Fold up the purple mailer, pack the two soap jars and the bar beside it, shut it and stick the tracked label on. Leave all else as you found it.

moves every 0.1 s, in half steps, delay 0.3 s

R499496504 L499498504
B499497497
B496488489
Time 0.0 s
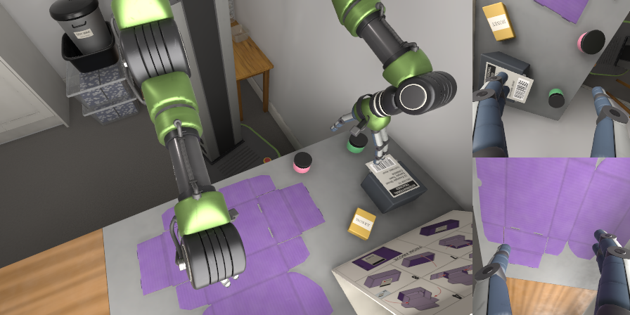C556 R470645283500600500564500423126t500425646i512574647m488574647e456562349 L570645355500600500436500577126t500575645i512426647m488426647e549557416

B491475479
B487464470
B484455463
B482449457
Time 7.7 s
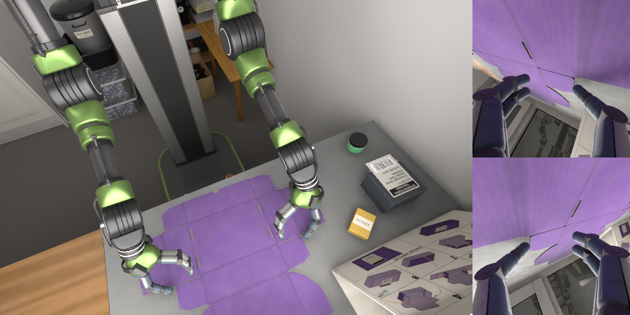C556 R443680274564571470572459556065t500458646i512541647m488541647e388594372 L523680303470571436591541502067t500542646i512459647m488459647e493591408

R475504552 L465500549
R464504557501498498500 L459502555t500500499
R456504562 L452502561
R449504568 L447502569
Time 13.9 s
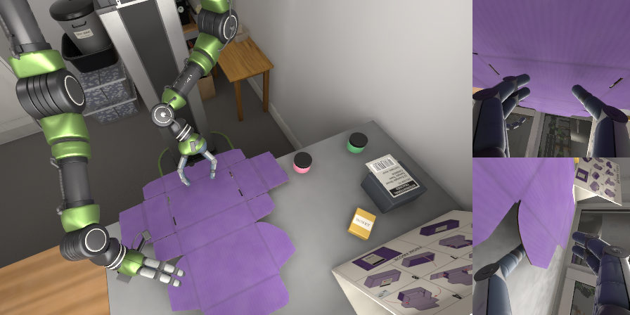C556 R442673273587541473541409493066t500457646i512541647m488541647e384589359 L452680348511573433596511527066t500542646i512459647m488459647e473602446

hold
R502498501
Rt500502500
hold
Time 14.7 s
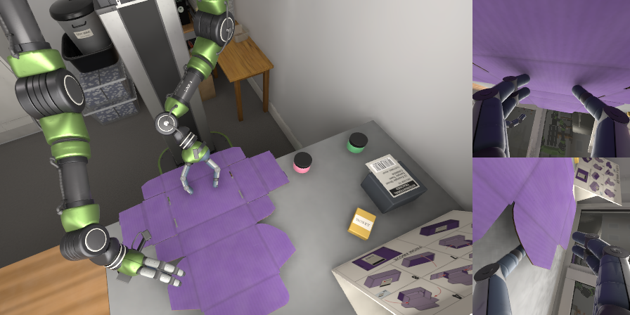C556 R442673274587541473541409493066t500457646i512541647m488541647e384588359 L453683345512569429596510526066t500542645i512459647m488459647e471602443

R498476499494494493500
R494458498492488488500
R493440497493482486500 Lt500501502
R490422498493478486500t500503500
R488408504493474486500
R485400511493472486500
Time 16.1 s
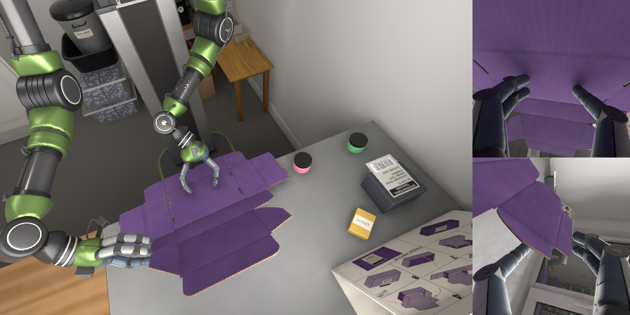C556 R433636285598519507518403515065t500458645i512541647m488541647e376594369 L453682345514569429596508526066t500542646i512459647m488459647e471602443

R457478614495484496500t500498501 Lt500501500
R457492612496486499500
R457504612498486499500t500499500
R459516608499486502500t500499500
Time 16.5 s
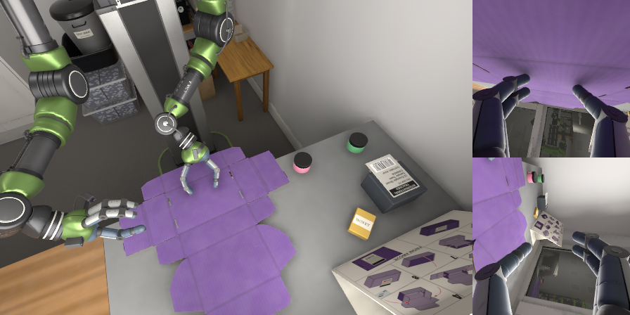C556 R426630303598515516511402518064t500459645i512541647m488541647e373599383 L453683345512569429596509525067t500543646i512459647m488459647e471602443

R463526604498486506500
R468536597497488512500 Lt500501500
R473542590495490517500 Lt500500501
R475548583494492519500 Lt500500501
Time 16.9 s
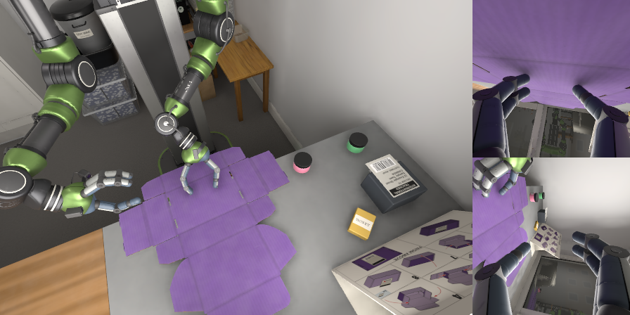C556 R420631319596515522511403520065t500458646i512541647m488541647e372601394 L453683345512569429596509525067t500543646i512459647m488459647e471602443

R479550574493492519500
R484548561493494517500
R490540546494494515500
R494528530 Lt500501500i500501500
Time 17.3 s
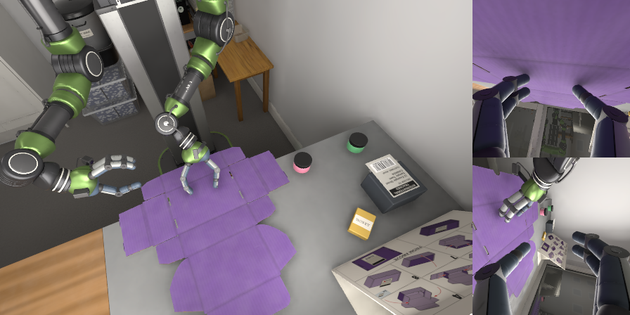C556 R414640335593526527520405524065t500458646i512541647m488541647e373602410 L453683345512569429596509525067t500542646i512459647m488459647e471602443

R498516516 Lt500500499
R502494494501500498500
R510468465504504491500
R521442426507508481500 Lt500500501
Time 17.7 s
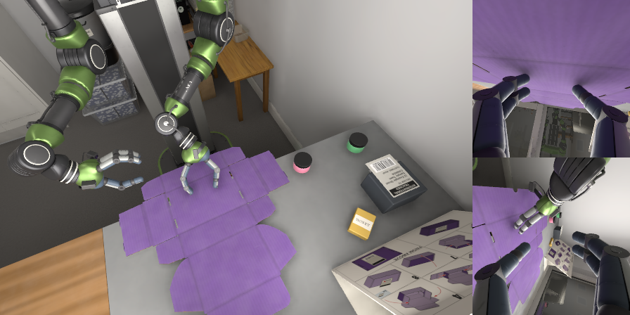C556 R413645341590532529525407527065t500458646i512541647m488541647e374602415 L453683345512569428596509525067t500543645i512459647m488459647e471602443

R532428392511510472500
R543428366509512471500
R551442352506516479500 Lt500500501
R558462351504518489500
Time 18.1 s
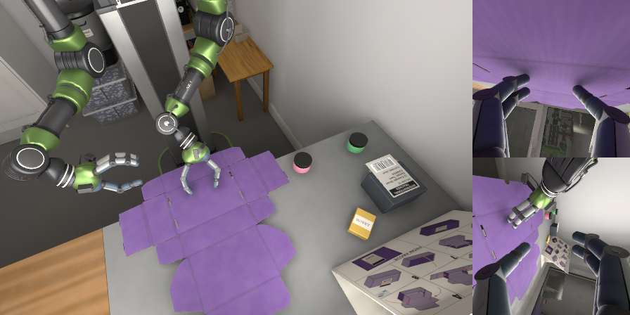C556 R416638332593524526518404523065t500458646i512541647m488541647e373602407 L453683345512569428596510525067t500542645i512459647m488459647e471602443

R561484354504518495500
R556502365504518500500
R552518381505516504500 Lt500499501i500501500
R536526398503516508500
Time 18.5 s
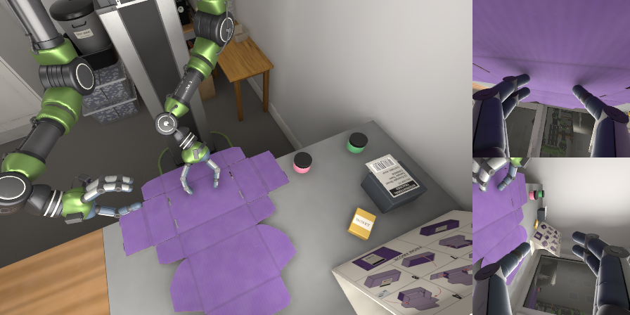C556 R424630307597514519510402519065t500458646i512541647m488541647e373600386 L453683345512569429596509525067t500542645i512459647m488459647e471602443

R519530415502514512500
R490530423500514511500 L504502501509498506500
R459528425500514511500 L508484497522498509500
R454526458496518509500 L520468487540496512500
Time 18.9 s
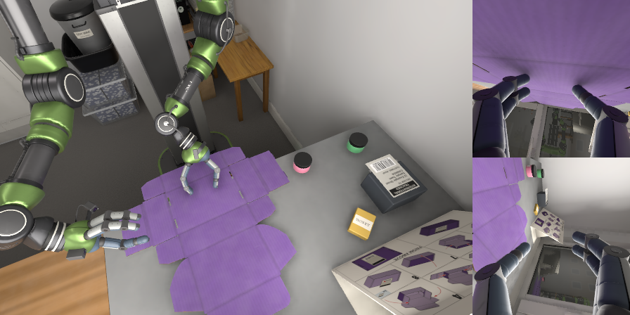C556 R431634289598516511514402515065t500458646i512541647m488541647e374595370 L453683345512569429596509525066t500542646i512459647m488459647e471602443

R477522519487520506500 L539456473554494515500t500501500
R508522587481524503500 L554460461562494516500
R527526638482526501500 L565474455565494515500t500501499i500499500
R531534670489530500500 L563496456563496514500
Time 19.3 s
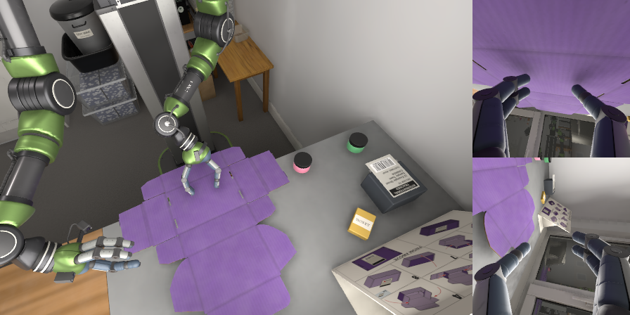C556 R425638279598520504520403515065t500458646i512541647m488541647e373592364 L455681343511579439596509528065t500541646i512459647m488459647e471602443

R528544688498532499500 L552518462557496514500
R519556701507534499500 L535532473545496512500
R507564708513534499500 L519536486
R494570709520532499500 L508534497
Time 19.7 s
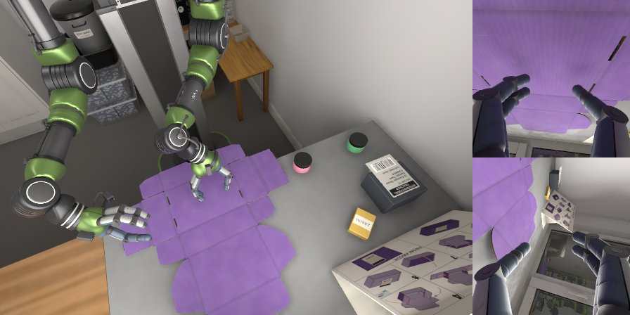C556 R429643300597522487524405520065t500458646i512541647m488541647e374601392 L465678337505596472594505534066t500542645i512459647m488459647e469600429

R484574707523528503500 L503532503
R475574697525524503500 L500524504
R468574681524520505500 L500524504
R467570659521516506500 Lt500500501
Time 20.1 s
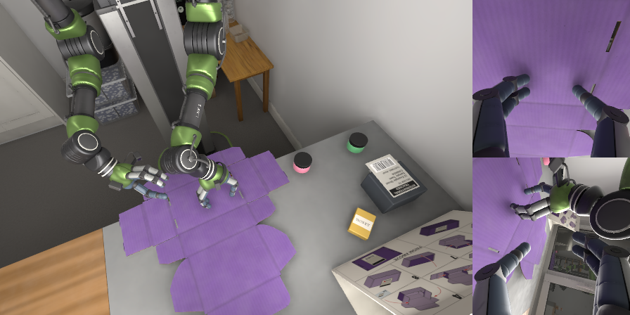C556 R430656337592524469527404505065t500458646i512541647m488541647e367597435 L468683334502599487593503536066t500542645i512459647m488459647e467595413

R467562636519510507500 Li500500501
R474568602513506505500
R485586559 Lt500499502
R494582526504500501500
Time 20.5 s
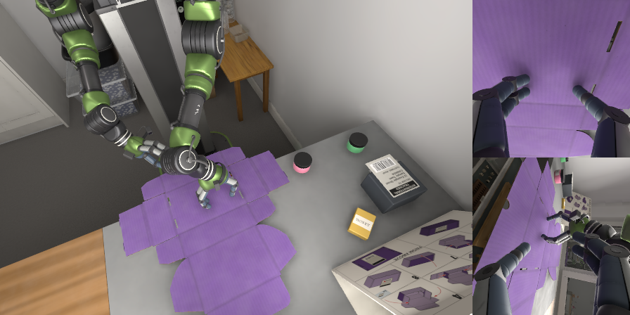C556 R425667365588531463530405490065t500458646i512541647m488541647e355588452 L468683334503599487593502536067t500543645i512459646m488459647e467594412

R500556506
hold
hold
Lt500498501
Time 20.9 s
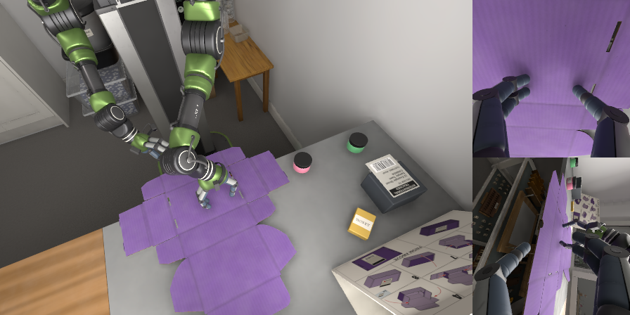C556 R423679373587533463530406487065t500458646i512541647m488541647e351588451 L468683334503599487593502536067t500543645i512459646m488459647e467594412

Li500499502
hold
hold
R501502496
R502504494
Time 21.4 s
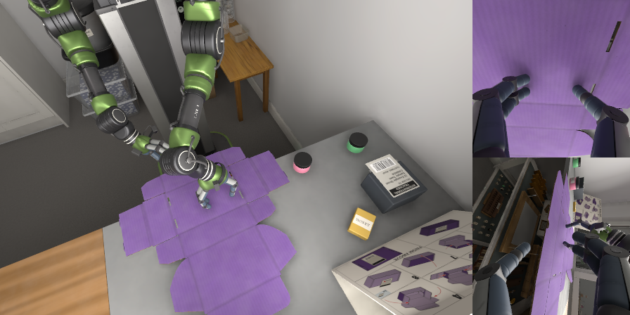C556 R423681373587534464531406487065t500458646i512541647m488541647e352589449 L468683334503599487593502536067t500543646i512459646m488459647e467594412

hold
hold
Lt500498501
hold
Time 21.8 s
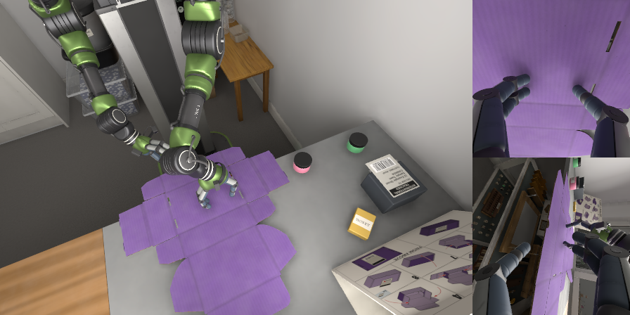C556 R423681373587534464531406487065t500458646i512541647m488541647e353589449 L468683334503599487593502536067t500543646i512459647m488459647e467594412

hold
R492466488500514500500 L502510505
R484436474500526500500 L502496505
R488432448496528500500 L502476505t500498501
R500450420492522499500 L498460506496500500500i500499500
R510464390486514499500 L481458514478500496500t500500499i500500499
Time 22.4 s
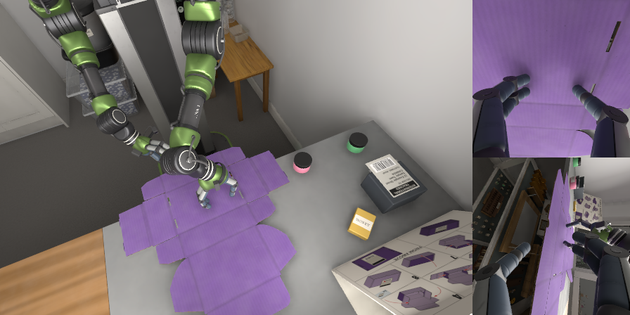C556 R422679372586534461531406485065t500458646i512541647m488541647e351587451 L468683334502599487593502536066t500542646i512459647m488459647e467595413

R514470368483510500500 L462470530455502488500t500501499i500501499
R514472346480504501500 L443484546433502484500
R513472333480500501500 L434494553419502481500t500501500
R513474318480498503500 L439512549419502483500
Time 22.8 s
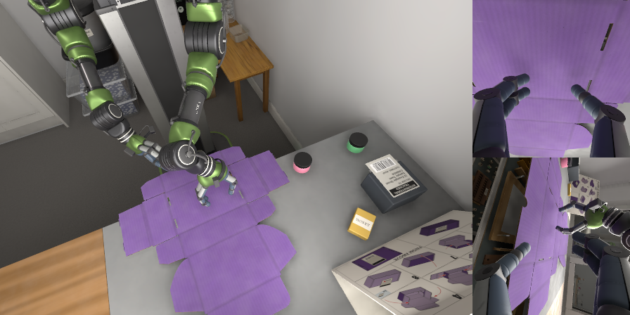C556 R422671360581532450529405485065t500458646i512541647m488541647e353588451 L467679334502599484593503536065t500540646i512458648m488459647e468596417

R509476310481496505500 L453528537426502486500
R508480303484492507500 L471536523450502491500
R502482301488490508500 L485534511472502495500
R499488304494488510500 L494530504
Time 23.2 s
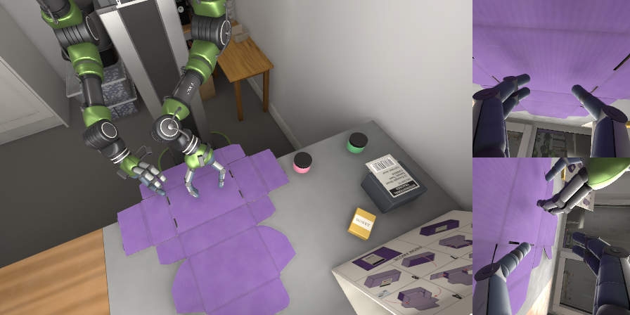C556 R424666330580526446529404497065t500458646i512541647m488541647e367598432 L457678342513581443594508532066t500542646i512459647m488459647e471602441

R498496312500488511500 L499526502
R504510327508486512500 L499518502
R516526347517482511500
R532542388530480512500
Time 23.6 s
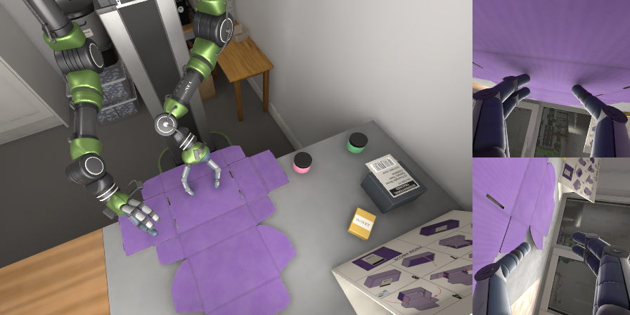C556 R424664301582525448532405505065t500458646i512541647m488541647e372602410 L454682344514570430595511530066t500542646i512459647m488459647e471602442

R542552433537478510500
R535546471529484507500
R520532493517492505500
R507518503
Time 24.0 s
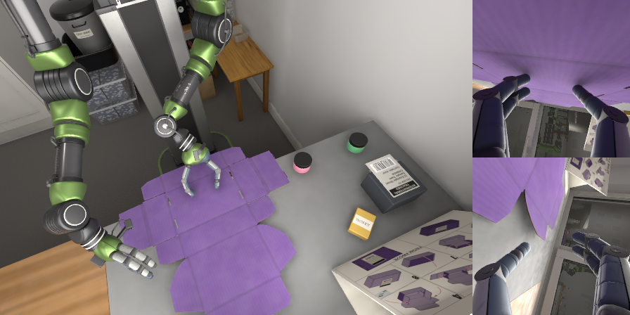C556 R427669273585535461538407499065t500458646i512541647m488541647e378594369 L454683343515569429595510530067t500543645i512459647m488459647e470602441

Li500499500
hold
hold
hold
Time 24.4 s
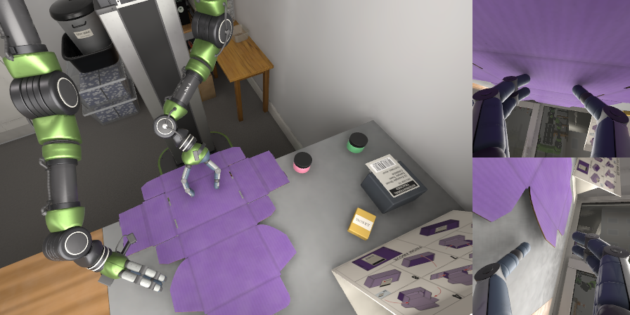C556 R431674271586540470540409492065t500458646i512541647m488541647e379589359 L454683343516569429595509530067t500543645i512459647m488459647e470602441

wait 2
R500498504
hold
Lt500499500
hold
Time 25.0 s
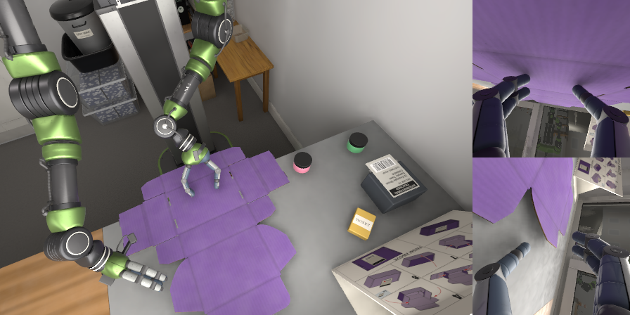C556 R431674272586541469540409491065t500458646i512541647m488541647e379589359 L454683343516569429595509530067t500542645i512459647m488459647e470602441

hold
R528500500
R556498501
R578496503
R585496508 Lt500498501
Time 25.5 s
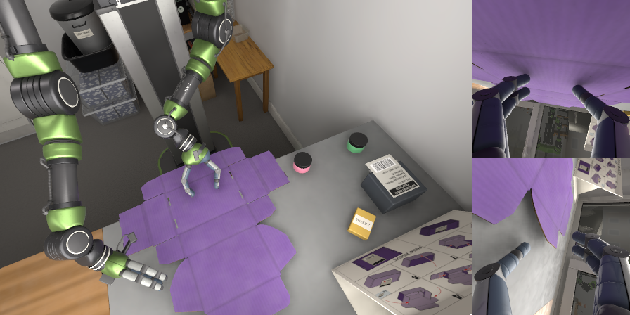C556 R431674272586541469540409491065t500458646i512541647m488541647e380589360 L454683343515569429595510530067t500543645i512459646m488459647e470602441

R578496514499500497500 Li500498500
R566492518495500496500
R542478514494496493500
R520462510494490493500
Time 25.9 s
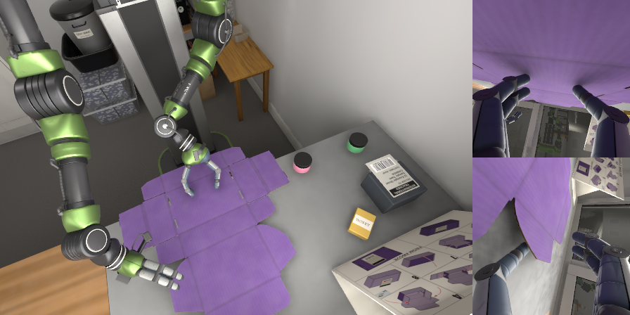C556 R444674272586541469540409492065t500458646i512541647m488541647e385588358 L454683343516569429595509530066t500542645i512459646m488459647e470602441

R502440501495482491500
R495424496494474489500 Li500499501
R488408497493470486500t500502500
R483400504493466484500
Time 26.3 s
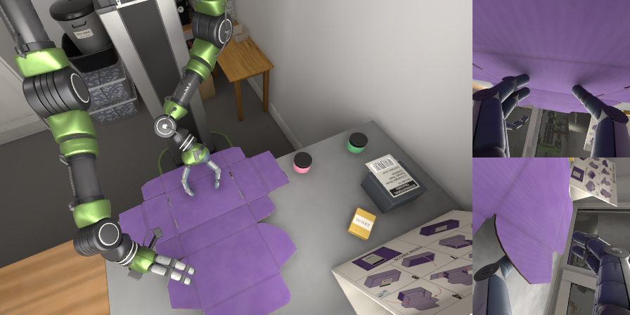C556 R449669274589537472537407496067t500457646i512541647m488541647e386590361 L454683343516569429595509530066t500542645i512459646m488459647e470602441

R477394514493464484500t500503500
R475396520493464484500 Li500499500
R480424518496472490500t500504500 L501514503
R491456512
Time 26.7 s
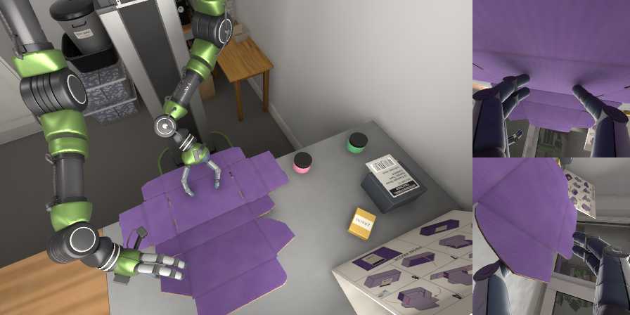C556 R447653275595529487530405506067t500456646i512541647m488541647e382590362 L454683343516569429595509530066t500542645i512459647m488459647e470602441

hold
R501494503t500504499
Rt500505499
Li500499500
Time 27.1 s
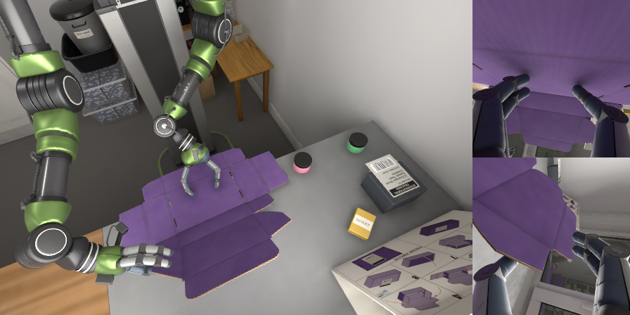C556 R445644277597525498525404511067t500456646i512541647m488541647e381591362 L454683343516569429595508530067t500542645i512459647m488459647e470602441

R492482514500494496500 Li500501500
R476454538497480490500 Li500501500
R461436564497470486500 Li500501500
R451434584496468483500 Li500501500
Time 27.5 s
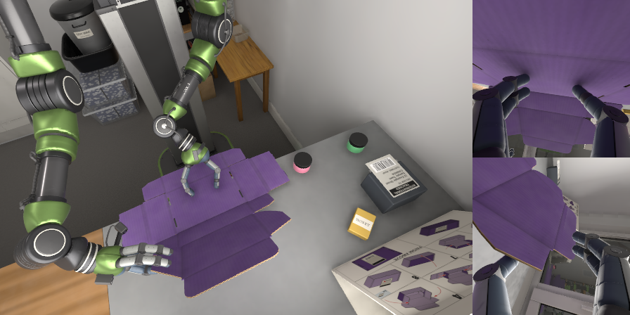C556 R444643278597524499524404511065t500458645i512541647m488541647e380591362 L454683343516569429595508530067t500542645i512459647m488459647e470602441

R449446596497474486500 Li500500501
R449458605496478488500t500503501 Li500499500
R450470609497482492500 Li500499500
R451482612497484497500 Li500499500
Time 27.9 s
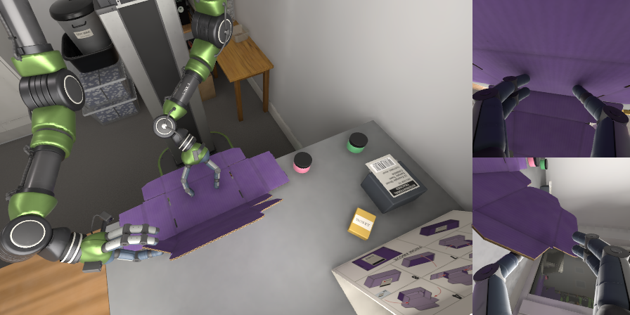C556 R437633290598517514514402516065t500459645i512541647m488541647e377595370 L454683343516569429595509530067t500543646i512459647m488459647e470602441

R451496612498486499500 Li500500499
R451508612498486499500t500502500 Li500501500
R454520609499486502500t500501500 Li500500501
R458530604498486506500 Li500500501
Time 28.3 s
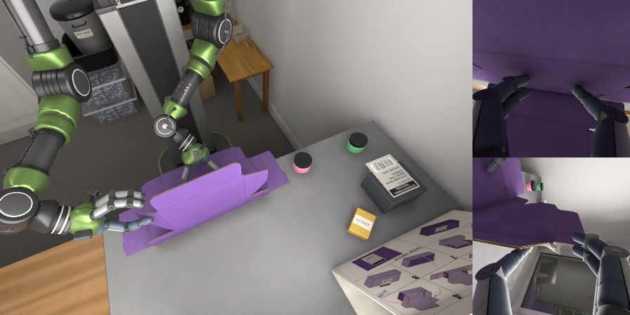C556 R429630308596515522510403520064t500459646i512541647m488541647e374600385 L454683343516569429595509530067t500542646i512459646m488459647e470602441

R463538597496488511500
R468546591493490517500t500500499
R474550582493492519500
R478552571493492519500t500499500
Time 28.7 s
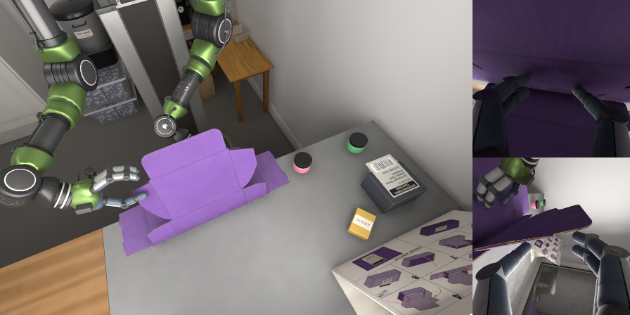C556 R422634325594518529512403522064t500460646i512541647m488541647e373602399 L454683343515569429595509530067t500542646i512459647m488459647e470602441

R483548558493494517500
R488542545495494513500t500499500
R492530531496496509500t500499500
R495518517t500499500
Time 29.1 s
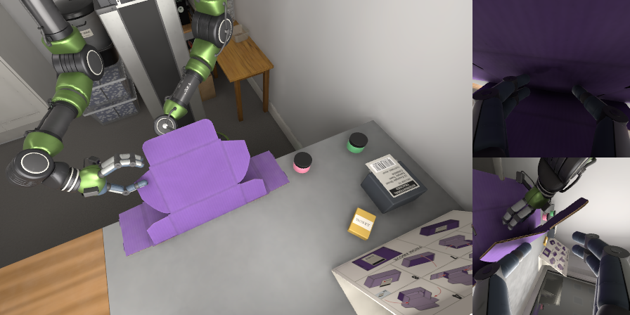C556 R418641336591527531519406526064t500459645i512541647m488541647e373602408 L454683343515569429595509530067t500542646i512459647m488459647e470602441

R502494494503500499500
R512466466506504491500
R524440430510508480500t500498500 Li500500499
R536422394511510472500
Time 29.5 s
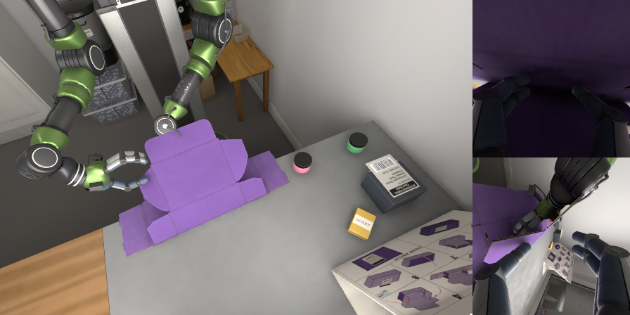C556 R417646341589532533523407528064t500459645i512541647m488541647e373602413 L454683343515569429595509530067t500542646i512459647m488459647e470602441

R548424369511512472500
R558436355507516481500 Lt500498500
R565458354504518489500 Li500500501
R566478356504518495500
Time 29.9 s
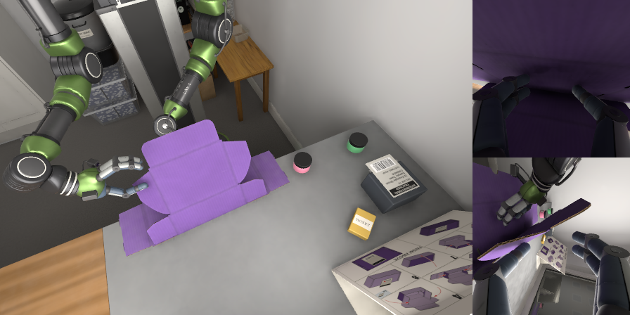C556 R422635326594519530513403522066t500458645i512541647m488541647e373602399 L454683343516569429595509530066t500542646i512459646m488459647e470602441

R564498368504518500500
R556514382505516504500t500501500
R538522399503516508500
R512524416500516511500
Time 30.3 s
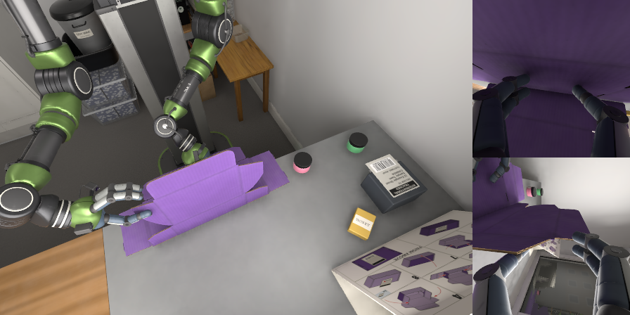C556 R432630302597513521510402518066t500457645i512541647m488541647e374598379 L454683343515569429595509530066t500542645i512459646m488459647e470602441

R476520430500516511500 L504502501510498506500
R442514436501516509500 L508484497524496510500t500498501
R438516467499522508500 L520466488540496514500
R461526521493528508500 L538454474552494516500
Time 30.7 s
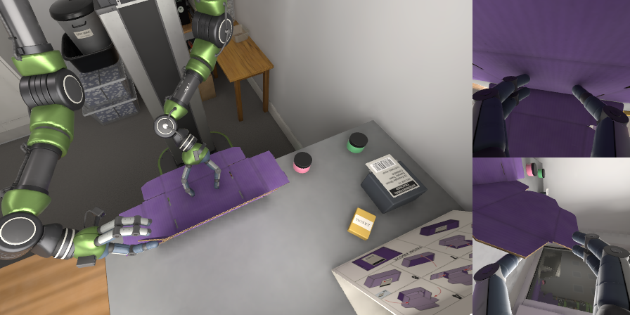C556 R435634286598517514515402516065t500458645i512541647m488541647e376593367 L454683343515569430595509530066t500542645i512459647m488459647e470602441

R493538583491536507500 L555460464562494518500t500501500
R510548631491544507500 L568476458565494520500t500502499
R513554660496548505500 L566496458564494519500
R510558679502552501500 L555518466558496517500
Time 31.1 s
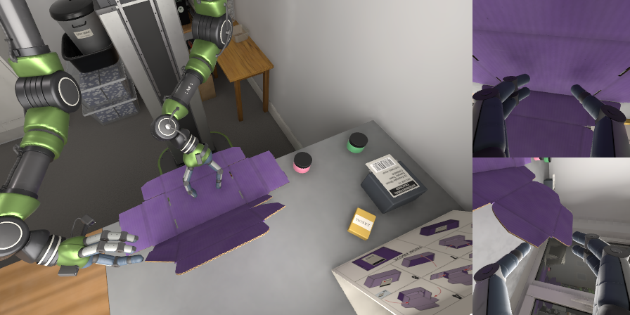C556 R428638286598522499522404515065t500458645i512541647m488541647e374597375 L459678340511586451593508535065t500540646i512459647m488459647e470601437

R502562688509550499500 L536530475543496511500
R494566698513548499500 L518536488526498506500
R487570699517544500500 L508536497
R479572698519538501500 L503532503
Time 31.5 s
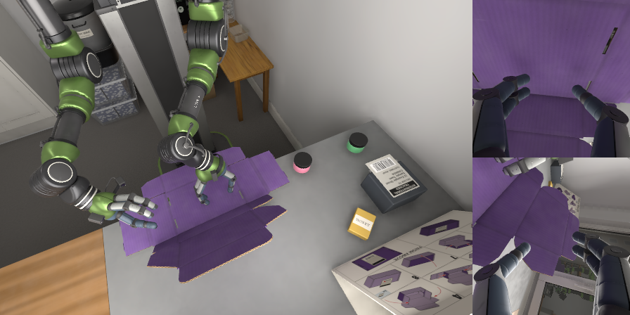C556 R430648312593525472528404508065t500458645i512541647m488541647e372602414 L468680334503598482592504539066t500542645i512459647m488459647e468596417

R474572688519530501500 L500524504
R471570674516520502500 L500524504
R471566652516512502500 Lt500500501
R472560629512504503500
